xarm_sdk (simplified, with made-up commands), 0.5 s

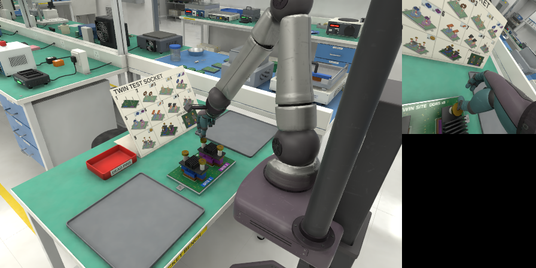R 461 -125 106, 1 0 -100, 81 -58 1, 29, tips 30 32 121, 24 77 125, 7 77 125, -10 40 66, -22 39 59. Base. Camera -96 616 680, 52 -67 -53, -79 -62 1
arm.set_servo_cartesian([461.3, -125.5, 105.7, 179.6, -0.3, 54.4])
arm.set_gripper_position(260)
arm.move_thumb(29.9, 32.5, 121.2)
arm.move_index(23.5, 76.8, 125.3)
arm.move_middle(6.6, 76.8, 124.7)
arm.move_ring(-9.7, 40.1, 65.9)
arm.move_little(-21.5, 39.4, 59.3)
base.move(0.0, 0.0, 0.0)

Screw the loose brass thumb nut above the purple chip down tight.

arm.set_servo_cartesian([440.2, -95.8, 99.3, 179.9, 0.2, 56.2])
arm.set_gripper_position(559)
arm.move_thumb(-2.6, -1.8, 120.4)
arm.move_index(23.4, 77.1, 125.2)
arm.move_middle(6.6, 76.9, 124.7)
arm.move_ring(-9.7, 40.0, 65.9)
arm.move_little(-20.9, 39.4, 58.7)
base.move(0.0, -0.4, -0.1)
